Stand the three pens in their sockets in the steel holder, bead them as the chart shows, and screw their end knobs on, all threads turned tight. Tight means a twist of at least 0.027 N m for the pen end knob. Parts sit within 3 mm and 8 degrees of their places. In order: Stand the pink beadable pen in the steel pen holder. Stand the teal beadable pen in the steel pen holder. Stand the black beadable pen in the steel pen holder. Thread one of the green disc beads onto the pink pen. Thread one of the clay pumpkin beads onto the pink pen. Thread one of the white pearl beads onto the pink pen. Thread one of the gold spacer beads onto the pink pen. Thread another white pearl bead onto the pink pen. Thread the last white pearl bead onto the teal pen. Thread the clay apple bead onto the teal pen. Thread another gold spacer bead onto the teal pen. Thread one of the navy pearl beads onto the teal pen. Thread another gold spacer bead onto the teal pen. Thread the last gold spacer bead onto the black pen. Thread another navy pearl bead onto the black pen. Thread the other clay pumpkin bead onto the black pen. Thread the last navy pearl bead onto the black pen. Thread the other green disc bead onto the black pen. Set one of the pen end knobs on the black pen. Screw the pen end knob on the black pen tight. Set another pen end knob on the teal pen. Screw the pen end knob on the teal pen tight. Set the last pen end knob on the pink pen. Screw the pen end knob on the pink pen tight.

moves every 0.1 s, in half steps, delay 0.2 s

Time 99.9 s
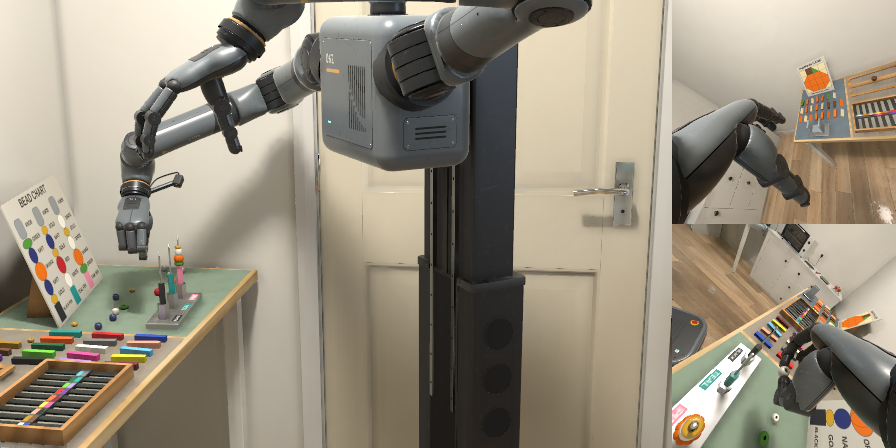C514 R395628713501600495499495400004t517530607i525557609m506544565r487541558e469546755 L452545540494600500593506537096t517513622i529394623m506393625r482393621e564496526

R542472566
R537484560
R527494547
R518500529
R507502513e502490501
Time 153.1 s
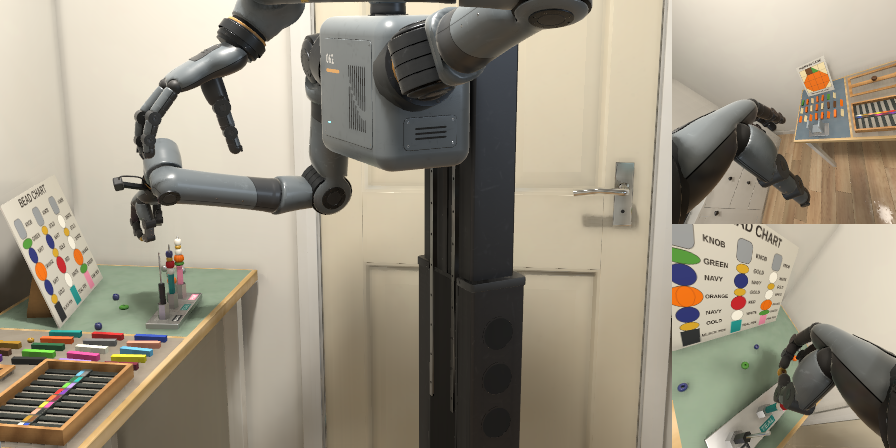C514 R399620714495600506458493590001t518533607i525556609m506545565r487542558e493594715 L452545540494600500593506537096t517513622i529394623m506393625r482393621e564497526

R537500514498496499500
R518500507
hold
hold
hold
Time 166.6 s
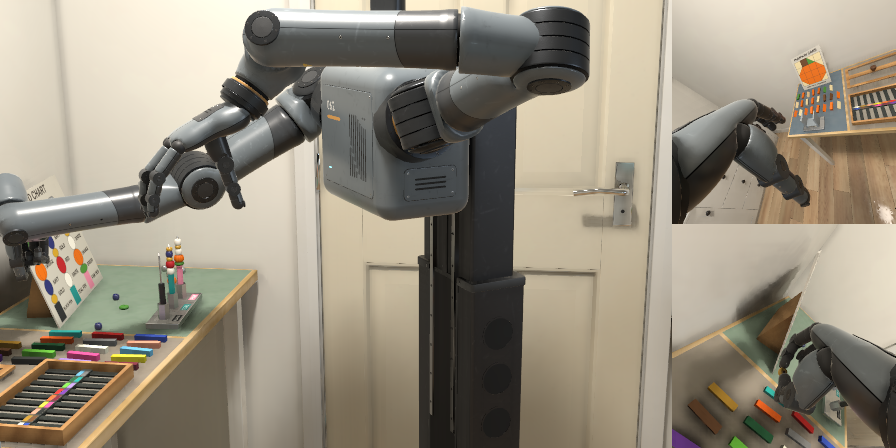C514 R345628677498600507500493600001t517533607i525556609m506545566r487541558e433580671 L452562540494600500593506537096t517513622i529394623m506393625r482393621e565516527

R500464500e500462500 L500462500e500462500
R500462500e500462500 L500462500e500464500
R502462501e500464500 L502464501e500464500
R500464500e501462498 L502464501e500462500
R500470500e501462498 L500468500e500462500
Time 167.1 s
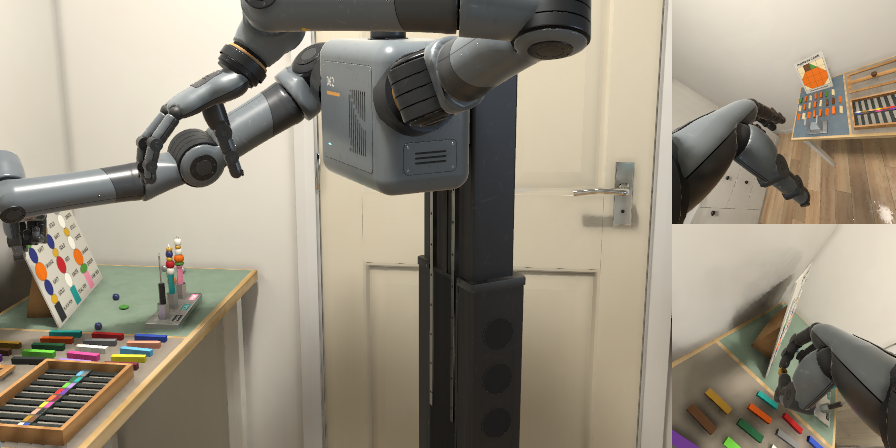C514 R345617677498600507500493600001t517533607i525556609m506545566r487541558e433569671 L452552540494600500593506537096t517513622i529394623m506393625r482393621e565505527

R500478500e501466498 L500478500e498466499
R500488500e500480500 L500490500e498482499
R500496500e500494500
hold
hold
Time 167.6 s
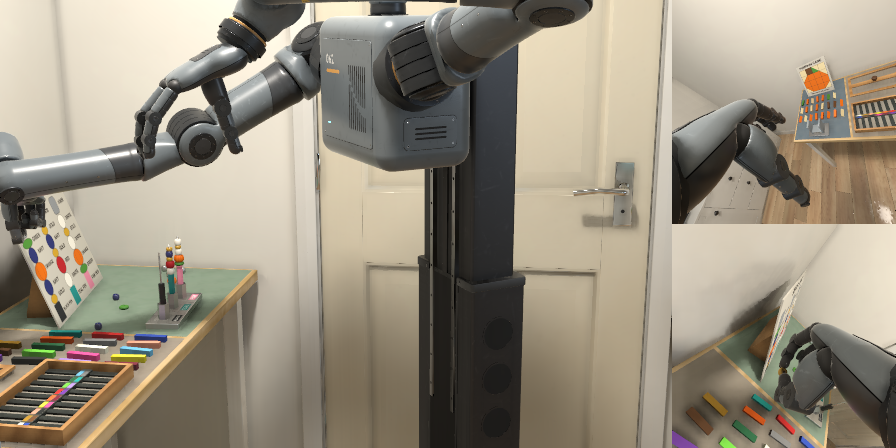C514 R345610677498600507500493600001t517533607i525556609m506545566r487541558e433560671 L452545540494600500593506537096t517513622i529394623m506393625r482393621e564496526

R500488500
R502478501
R502474501
R502474501
R512474504500496500500
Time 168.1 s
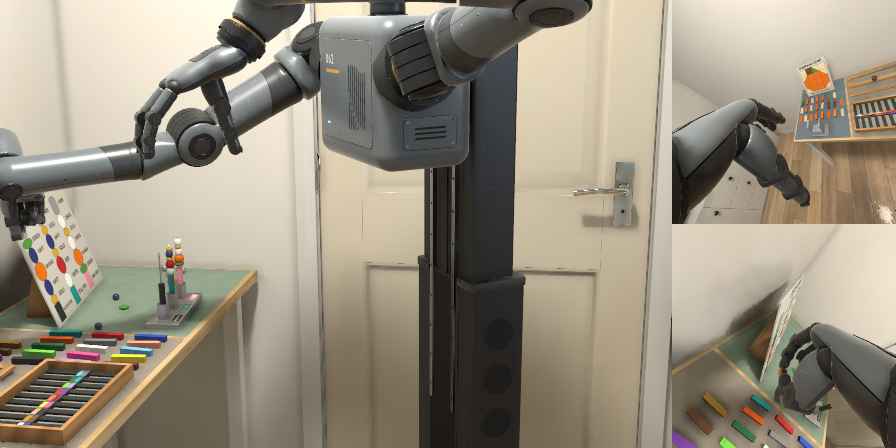C514 R345608677498600507500493600001t517533607i525556609m506545566r487541558e433560671 L452545540494600500593506537096t517513622i529394623m506393625r482393621e565496526

R527480511500492500500
R549496521500488500500 L500498503
R567510528500482500500
R575520531501478498500
R576524530501476498500
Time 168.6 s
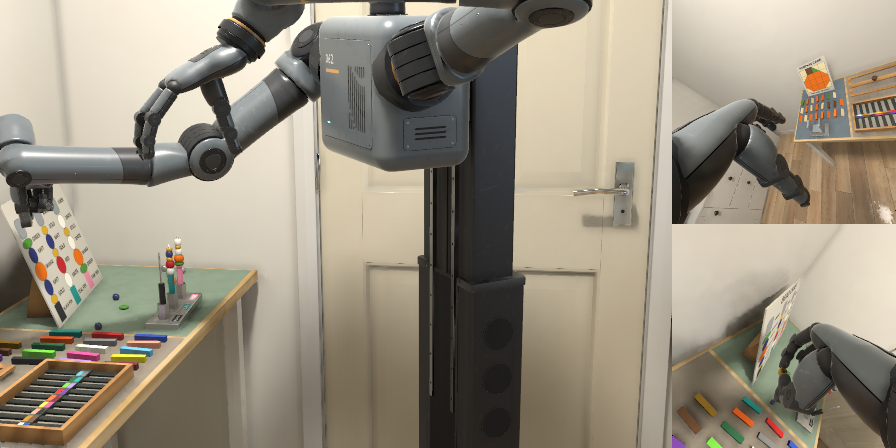C514 R351603679498600507494493600001t517533607i525556609m506545566r487541558e439570677 L452545540494600500593505537096t517513622i529394623m506393625r482393621e564496526

R574524529500474500500
R574524529500474500500
R571522526501474498500 L501500498
R571522526501472498500e582532555
R572522529501474498500
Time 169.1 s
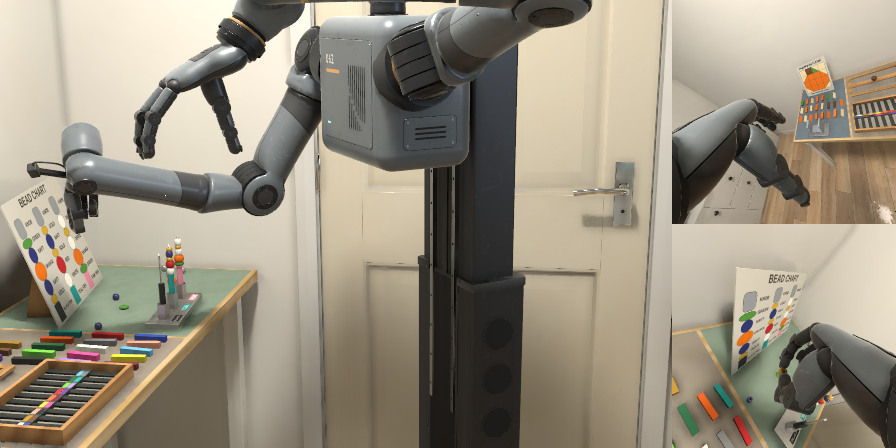C514 R370608687496600506473493596001t517533607i525556609m506545566r487541558e462590690 L452545540494600500593506537096t517513622i529394623m506393625r482393621e564496526

R573522530498474499500
R574522529498476499500
R574520529500476500500
R568518526500480500500e588494550
R563516524501484498500
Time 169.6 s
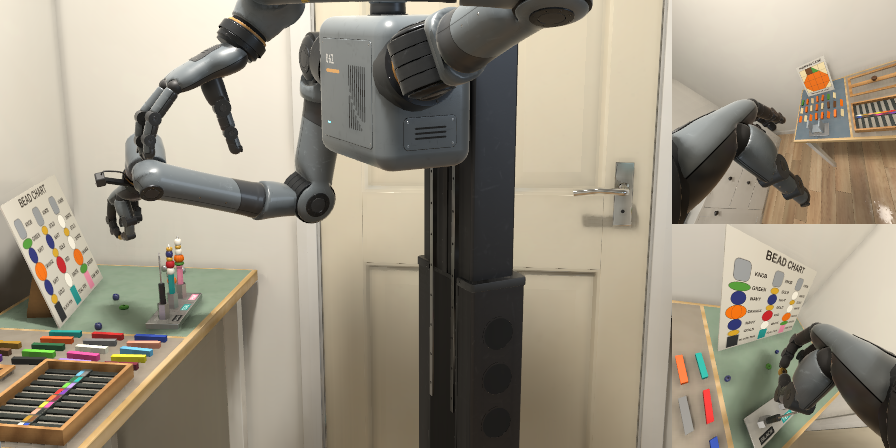C514 R392615695495600505448493585001t517533607i525556609m506545566r487541558e487597704 L452545540494600500593506537096t517513622i529394623m506393625r482393621e565496526

R548512520501488498500
R531508512500494500500
R516506505498498499500
hold
hold
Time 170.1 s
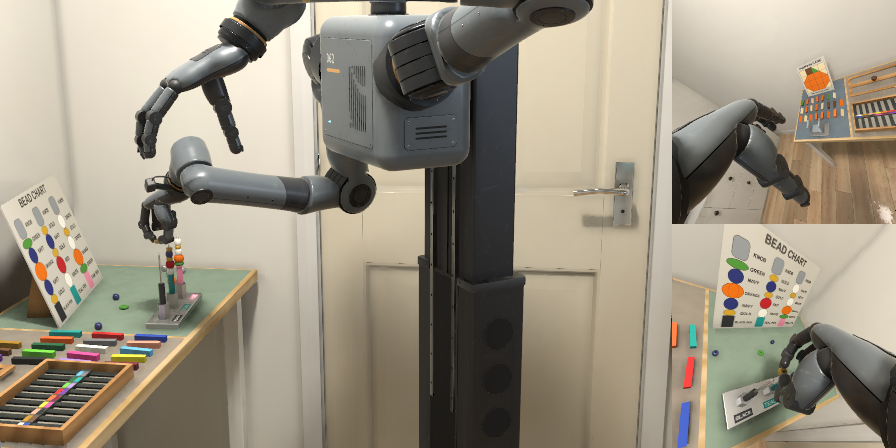C514 R407619701494600505436493577001t517533607i525556609m506545566r487541558e507594714 L453545540494600500593506537096t517513622i529394623m506393625r482393621e565496526

hold
R497506495
R496514489
R496516492
R498516499 L499500502
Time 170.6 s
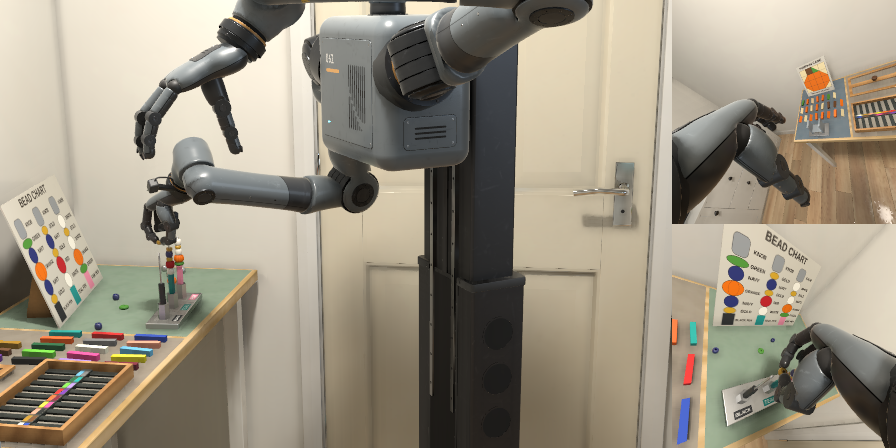C514 R407620701495600504436493576001t517533607i525556609m506545566r487541558e507594714 L452545540494600500593506537096t517513622i529394623m506393625r482393621e565496526

R500514503
R501510506
R499508504
R499510502
R501516498
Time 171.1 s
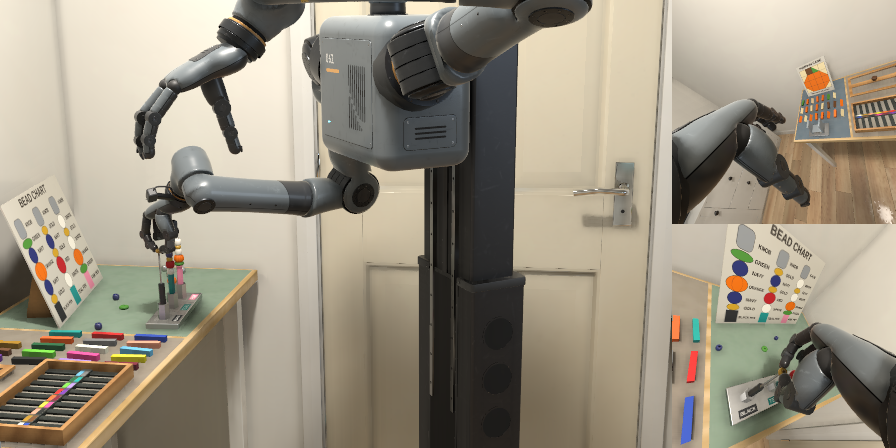C514 R407624700495600504436493577001t517533607i525556609m506545566r487541558e508594713 L452545540494600500593506537096t517513622i529394623m506393625r482393621e564496526

R502524497
R502534497
R502542497e506498505
R501548498 L501500498
R500548500
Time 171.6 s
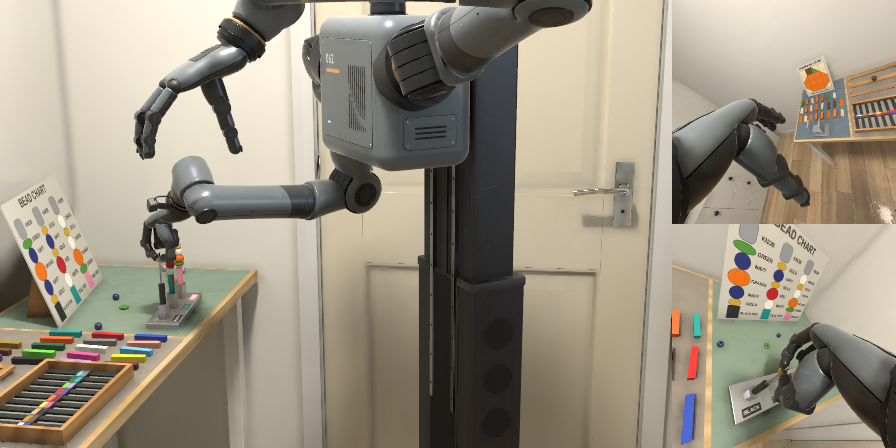C514 R407629700495600504436493577001t517533607i525556609m506545566r487541558e509594713 L452545540494600500593506537096t517513622i529394623m506393625r482393621e564496526

R500534500
R500516500
hold
hold
R500500500
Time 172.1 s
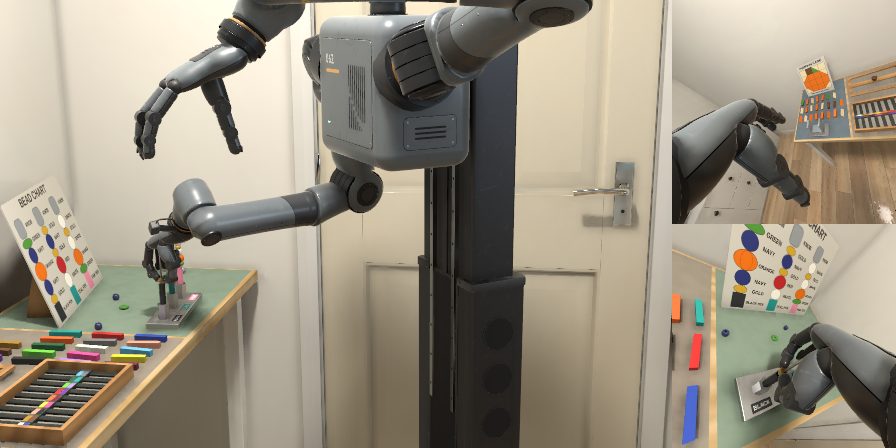C514 R407640700495600504436493576001t517533607i525556609m506545566r487541558e509594713 L452545540494600500593506537096t517513622i529394623m506393625r482393621e565496526

hold
Rt501502499i500496498r500501500
Rt500501500i500499500r500501500
Rt500499500i500501500r500499500
Rt500499500i500502500r500499500
Rt500498500i500502500
Rt500497500i500503500
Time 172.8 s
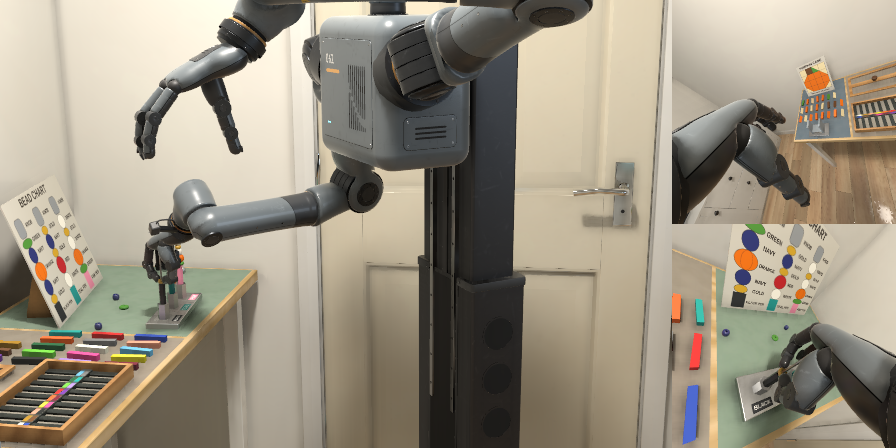C514 R407640699495600504436493576001t517533607i525557609m506545566r487542558e509594713 L452545540494600500593506537096t517513622i529394623m506393625r482393621e565496526

Rt500495500i500506500m500500501r500500501
Rt500497500m500499505r500499504
Rm500500506r500499506
Rm500500506r500500506
R500496500m500500504r500500504
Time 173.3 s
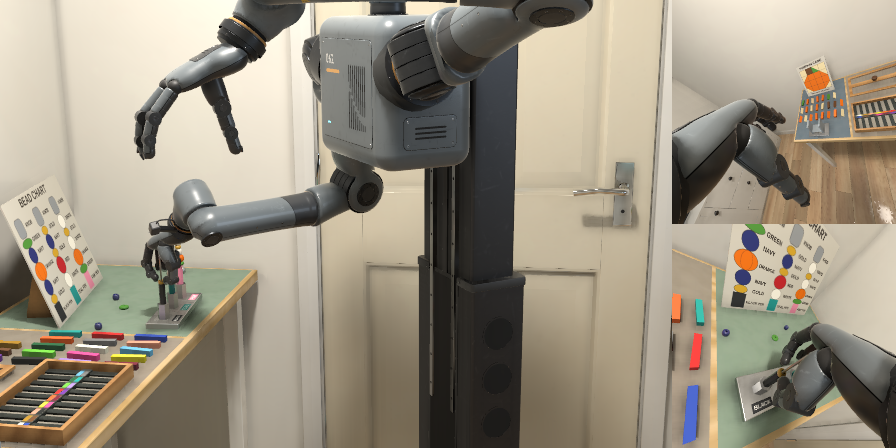C514 R407640699495600504436493576009t517528607i525563609m506544567r487541560e509594713 L452545540494600500593506537096t517513622i529394623m506393625r482393621e565496526

R500476500m500500503
R500452500r500500501
R500438500m500500501r500500501
R497432500t500498500i500503499e488500506
R480440497500498500500e468504505
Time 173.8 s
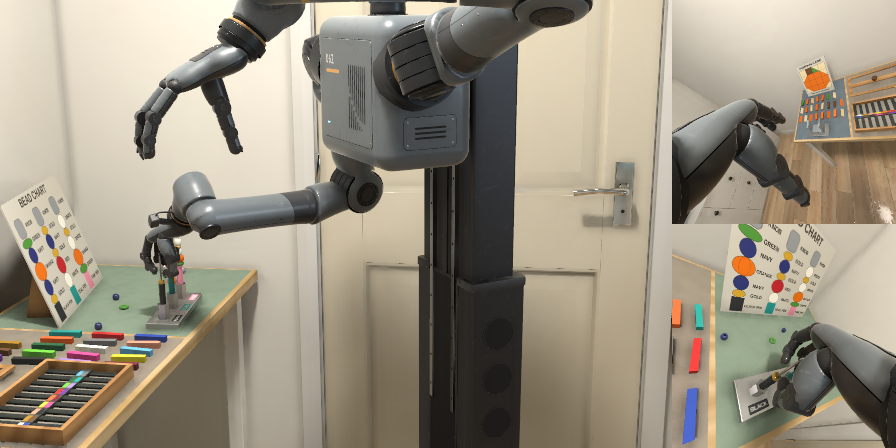C514 R407634699495600504436493576009t517528607i526564609m506544574r487540566e509594713 L452545540494600500593506537096t517513622i529394623m506393625r482393621e565496526

R457458494500494500500i500502500
R432492492501492498500
R418526491501492498500
R418550488500490500500
R426562490500488503500
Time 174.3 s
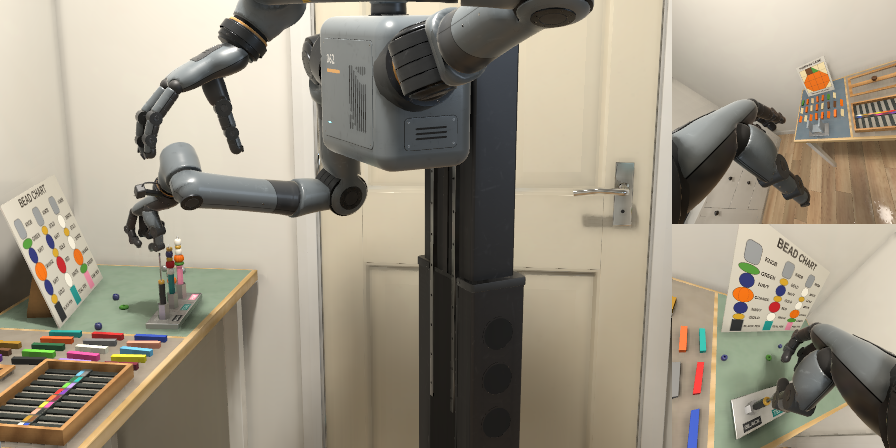C514 R398622698495600504433493574012t517527607i526567609m506544574r487540567e499595713 L453545540494600500593506537096t517513622i529394623m506393625r482393621e565496526

R439572493500488503500 L500498503
R450580496499490502500e466494498 L500498503
R463578496499492502500e473494499
R473570496499494502500e480498497
R481554498499494502500
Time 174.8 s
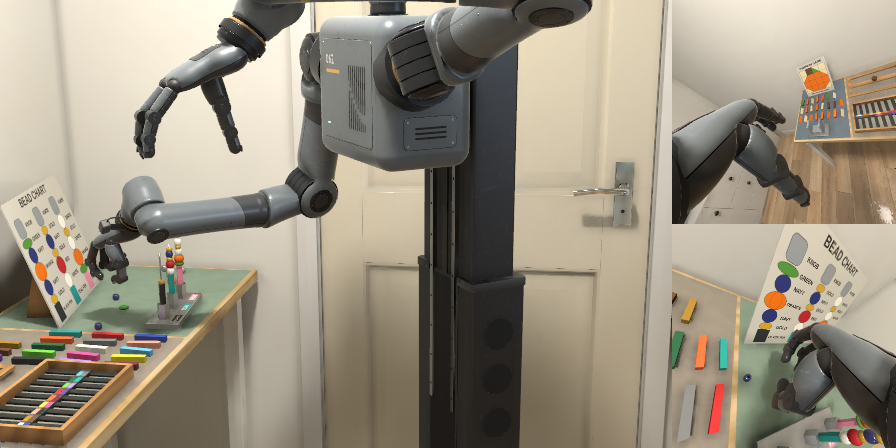C514 R379640696495600504426493567012t517526607i526567609m506544574r487540567e485595710 L452545540494600500593506537096t517513622i529394623m506393625r482393621e564496526

R488536498
R496518499
L503500500
R501500498 L501500498
hold
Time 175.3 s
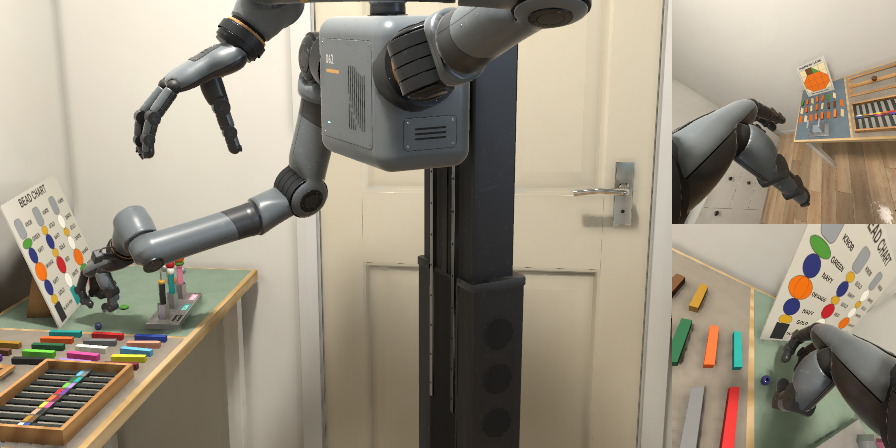C514 R374652695494600503423494564012t517526607i526567609m506544574r487540567e481594709 L452545540494600500593506537096t517513622i529394623m506393625r482393621e564497526

hold
hold
R500514497
R497530495
R497534495
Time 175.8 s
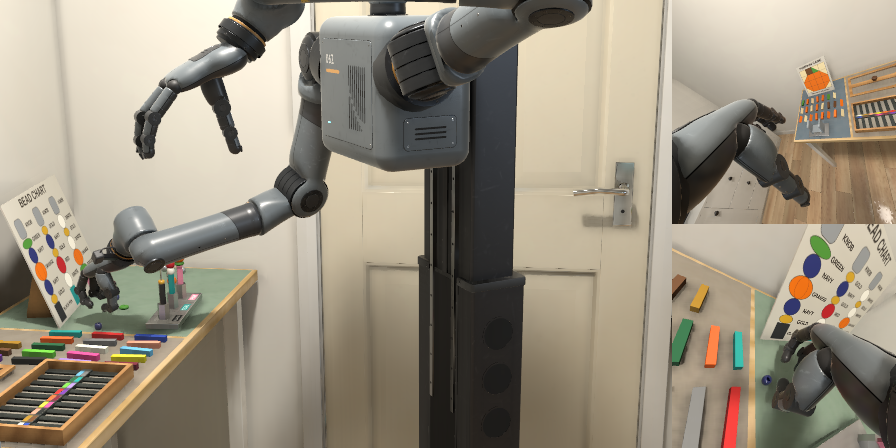C514 R374653695494600503424493564012t517526607i526567609m506544574r487540567e481594709 L452545540494600500593506537096t517513622i529394623m506393625r482393621e564496526

R498532496
R500528497
R500520497
R500512500
R500506500
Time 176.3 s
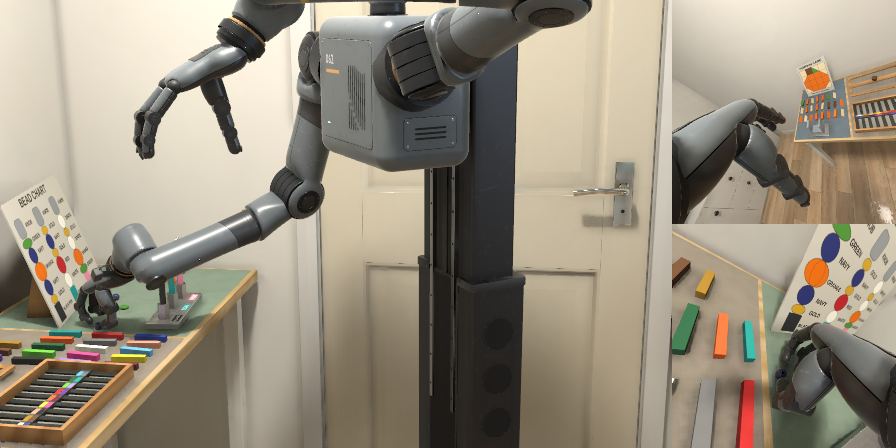C514 R374661694494600503423493564012t517526607i526567609m506544574r487540567e479595706 L452545540494600500593506537096t517513622i529394623m506393625r482393621e564496526

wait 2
Rt501502500i500497500
Rt500505500i499495500
hold
Ri500495500
Ri499495500
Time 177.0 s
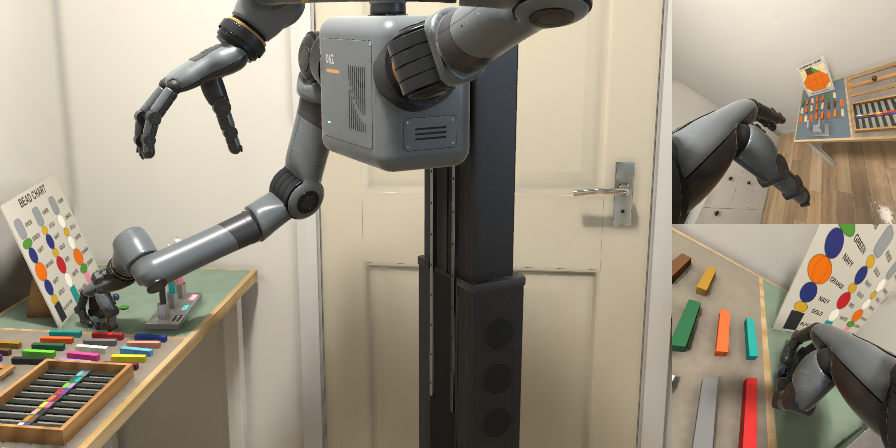C514 R374662694494600503423493564010t517528607i526564609m506544574r487540567e478595706 L452545540494600500593506537096t517513622i529394623m506393625r482393621e564496526

Ri499495500
Rt501498500i500499499
Rt501501499i500498498m500500498r500500498
Rm500500497r500500497
Rt501504499i500496499
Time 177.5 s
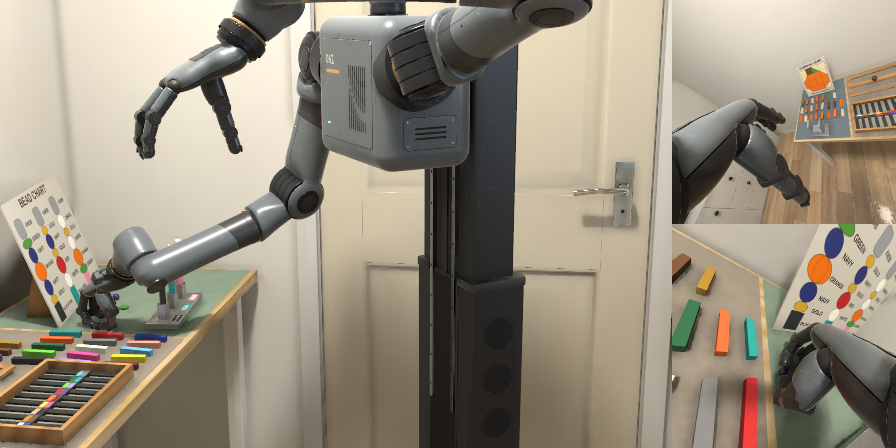C514 R374662694494600503423493564005t517530607i525559610m506544574r487540567e478595706 L452545540494600500593506537096t517513622i529394623m506393625r482393621e564496526

Rt500504499m500500497r500500497
Rm500500497r500500497
Rt500504499i500496498m500500497
R500498500m500500497r500500497
R500490500m500500497
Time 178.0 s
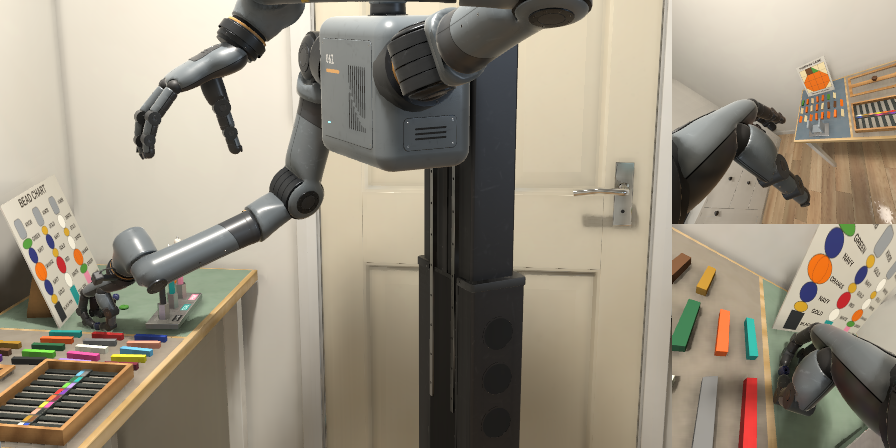C514 R374662694494600503423493564004t517531607i525558609m506544570r487540562e478595706 L452545540494600500593506537096t517513622i529394623m506393625r482393621e564496526

R502476501
R506454502502502501500t501504499m500500498r500501498
R513436503502504501500
R525420504501506498500e523500516
R534408509500508497500e526500518
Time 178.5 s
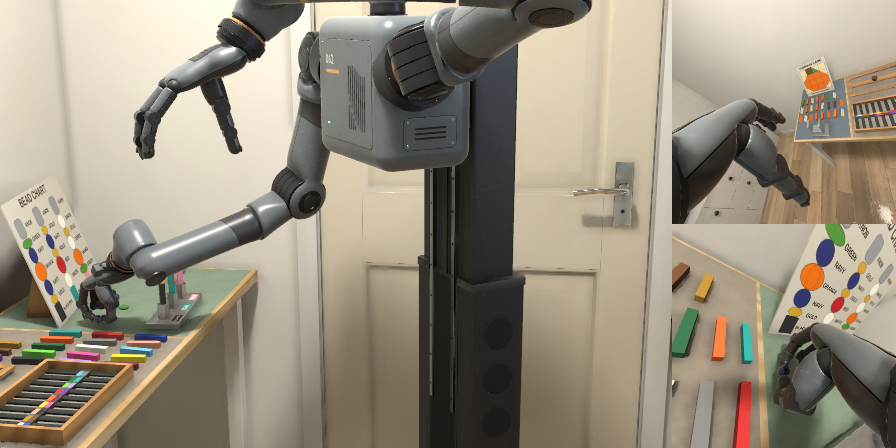C514 R374657694493600503424493564004t517531607i525558609m506544566r487540559e480595707 L452545540494600500593506537096t517513622i529394623m506393625r482393621e564496526

R541406512500510500500e532502515
R551410513500512500500
R560418515501512498500
R567426515501510498500
R576444517501510498500
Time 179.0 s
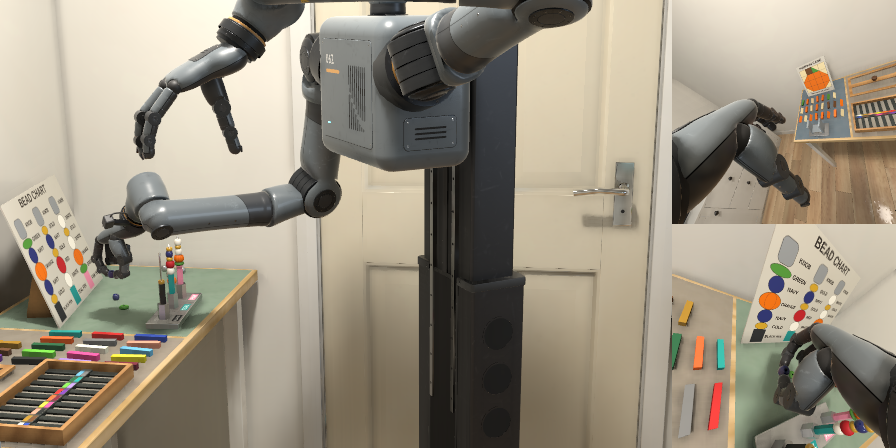C514 R384633696493600504430493571003t517531607i525558609m506544566r487541558e489595711 L452545540494600500593506537096t517513622i529394623m506393625r482393621e564496526

R580462518501508498500e562494516
R569480516500506497500
R548494513 L500500503
R525502504 L500500500
R507502501 L498500499
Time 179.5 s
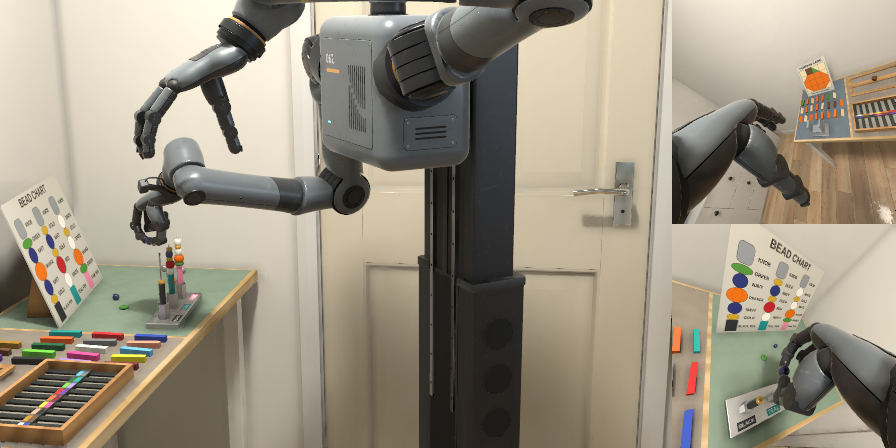C514 R404619701494600504435493576003t517531607i525558609m506544566r487541558e504595714 L452545540494600500593506537096t517513622i529394623m506393625r482393621e564496526

hold
hold
R502508491
R502514484
R500516487
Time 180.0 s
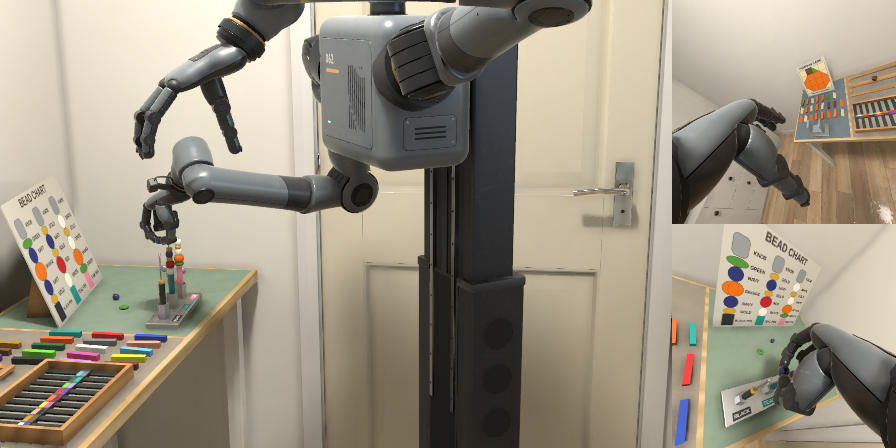C514 R407619701495600504436493576003t517531607i525558609m506544566r487541558e507594714 L452545540494600500593506537096t517513622i529394623m506393625r482393621e564496526

R499516494
R500514500
R501512506 L499500502
R499510504
R499510502
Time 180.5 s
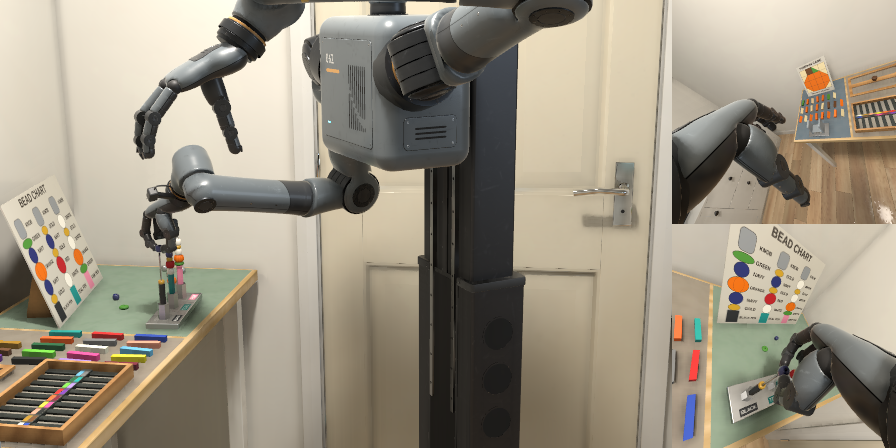C514 R407623699495600505436493576003t517531607i525558609m506544566r487541558e508594713 L452545540494600500593506537096t517513622i529394623m506393625r482393621e564496526

R500516500
R503524500
R501534498
R500540500e505498504
R500540500e503498505
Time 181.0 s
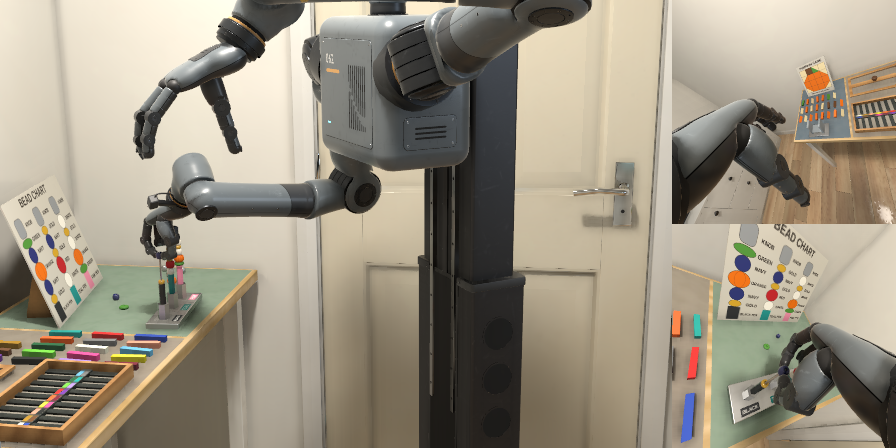C514 R407627700495600504435493576003t517531607i525558609m506544566r487541558e509594713 L452545540494600500593506537096t517513622i529394623m506393625r482393621e564496526

R500536500e503500502
R500524500 L501500498
R500512500
hold
hold
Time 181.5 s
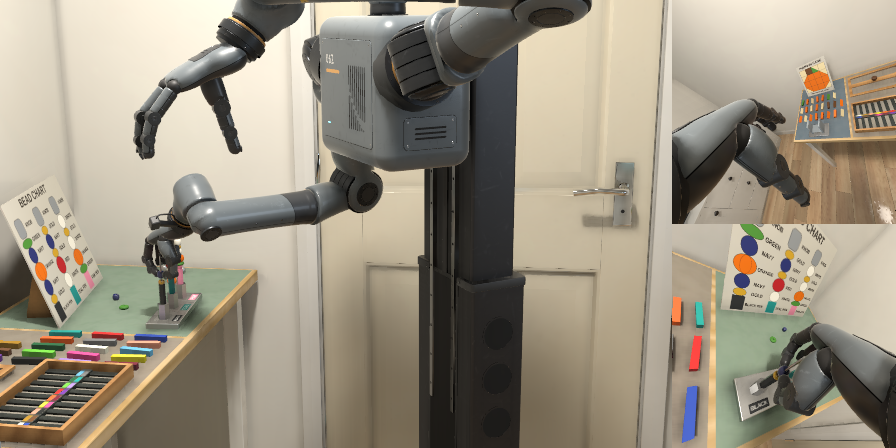C514 R407637699495600504435493576003t517531607i525558609m506544566r487541558e509594714 L452545540494600500593506537096t517513622i529394623m506393625r482393621e564496526

hold
R500500500t500502499i500498500
Rt501500500i500499500
Rt500499500i500501500
Rt500498500i500502499
Rt500498500i500503499
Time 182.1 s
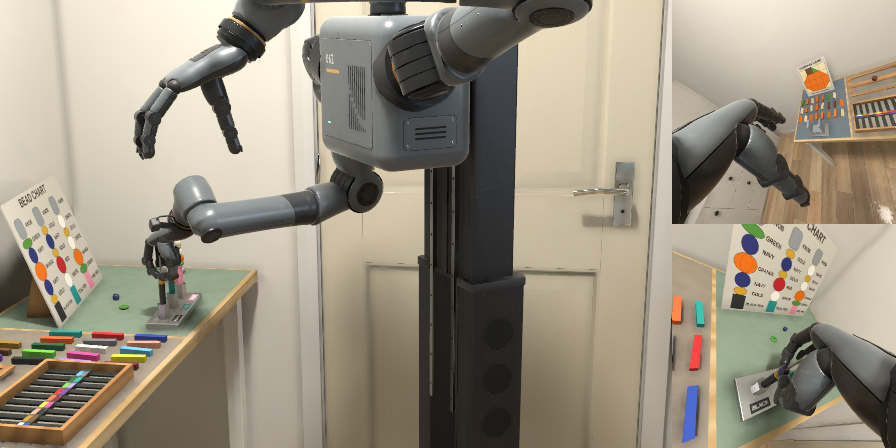C514 R407638699495600504435493576004t517531607i525558610m506544566r487541558e509594714 L452545540494600500593506537096t517513622i529394623m506393625r482393621e564496526

Rt500497500i500503499
Rt500497500i500505500m500500501r500500501
Rt500499500m500499505r500499505
R500486500m500500506r500499506
R500460500m500500506r500499506
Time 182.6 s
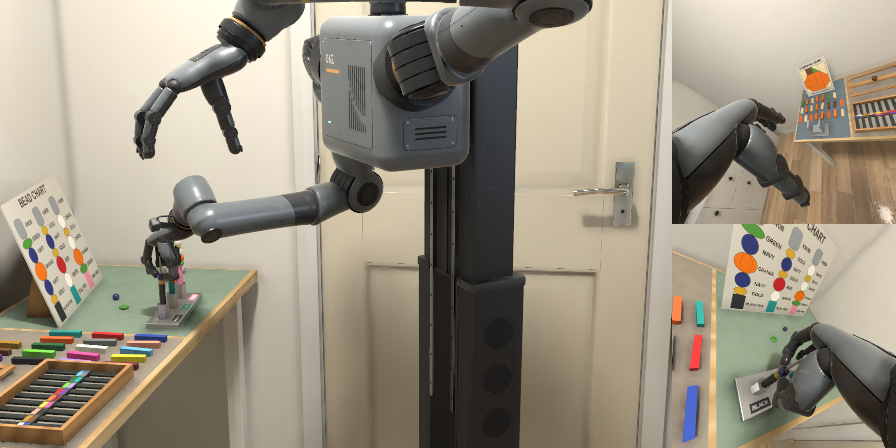C514 R407638699495600504435493576010t517527607i525562608m506544566r487541558e509594714 L452545540494600500593506537096t517513622i529394623m506393625r482393621e564496526

R500438500m500500505r500500504
R502426501
R498432522t500495500i500505500m500500502e490498513
R494444556r500500501e494490526
R491460588e505486535 L499500504
